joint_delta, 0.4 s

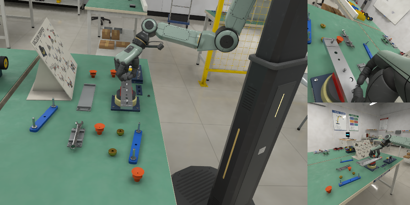R joints -45 4 92 33 -72 -56, 326 418 906, -2 5 -100, -14 99 5, 1, tips 22 41 129, 25 68 131, 8 54 76, -13 51 67. Torso joints 823. Base. Camera -645 1004 1432, 69 -54 -48, -56 -82 11

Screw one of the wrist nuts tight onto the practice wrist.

R498498481502523487499t501505498i501496498m500500500r500500500 B500500500
